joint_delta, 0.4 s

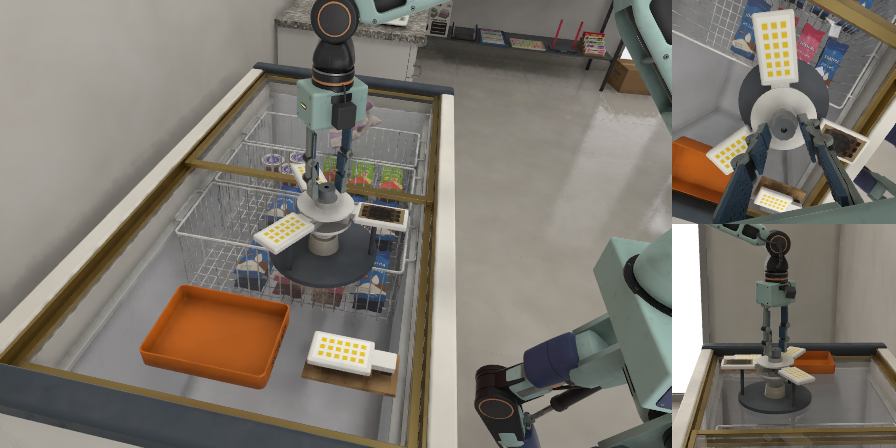R joints 33 40 36 81 -24 67 -123, 583 -100 158, 0 0 -100, -77 -64 0, 42. Torso joints 338. Base. Camera 463 568 605, 12 -78 -62, -98 -19 6

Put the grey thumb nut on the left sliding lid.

R431475386499580482949500 B500500500
